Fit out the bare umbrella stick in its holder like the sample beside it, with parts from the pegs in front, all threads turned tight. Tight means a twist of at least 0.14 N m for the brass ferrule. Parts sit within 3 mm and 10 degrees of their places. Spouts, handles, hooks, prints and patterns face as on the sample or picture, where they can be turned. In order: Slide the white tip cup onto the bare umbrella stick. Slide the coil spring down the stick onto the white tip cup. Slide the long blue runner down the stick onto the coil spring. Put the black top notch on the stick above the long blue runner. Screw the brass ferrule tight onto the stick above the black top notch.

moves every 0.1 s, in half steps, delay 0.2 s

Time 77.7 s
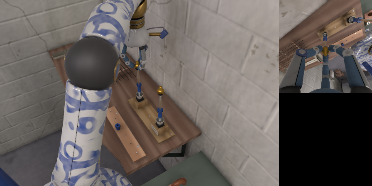C545 R486622408499600499445499417020t500482647i515508647m484509647e471562329

R500498500498610499500t500515493i480490488m519488488
R500498500498610499500t500516491i478490486m521486486
R500498500499610498500t500515492
R500498500499610498500i478492487
R500498500499608498500m520485486
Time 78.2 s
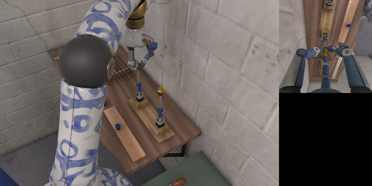C545 R486622408499600499400499498015t500485645i514506645m487509645e468561330

R500498500499608498500
R500498500499610498500
R500498500499610498500
R500498500500610500500
R500498500500610500500i477493487
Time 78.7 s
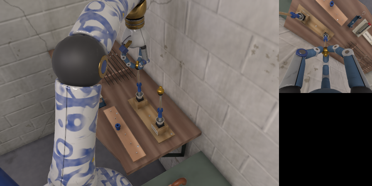C545 R486622408500600499456501590015t500485645i514506645m487509645e465561330

R500498500498610499500
R498498501498608499500
R500498500499610498500
R499498498499610498500
R499498498499610498500
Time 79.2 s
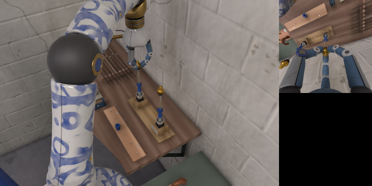C545 R486622408499600499555501584015t500485645i513506645m486509645e462561331

R500498500499610498500
R500498500499606498500
R500498500499592498500
R500498500499578498500
R502498499500570500500i477494487m520484486
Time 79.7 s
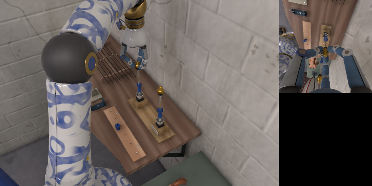C545 R486622408499600499600501498015t500485645i513506645m486509646e460561332

R499498498500568500500
R499498498499570498500
R500498500499570498500
R500498500499568498500i479492488m522486485
R500498500499568498500i480491488m524488485
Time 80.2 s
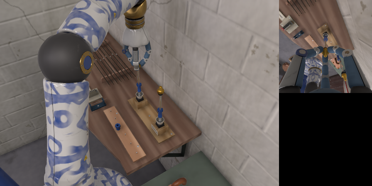C545 R486622408499600499577500436015t500485645i512508645m484507646e458561333

R500498500500570500500i482488488m525490485
R500498500500570500500
R499498498499568498500i483487488m526492485e487502504
R499498498499564498500
R500498500500540500500
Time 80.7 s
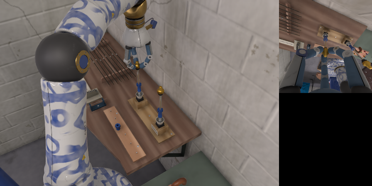C545 R486622408499600499521499402015t500485645i511510645m484505646e456561333

Ri481487487m525491485
hold
hold
R500498500500498500500t500508496i490493494m513495493
R500498500500494500500t500501500i499500500m501500500
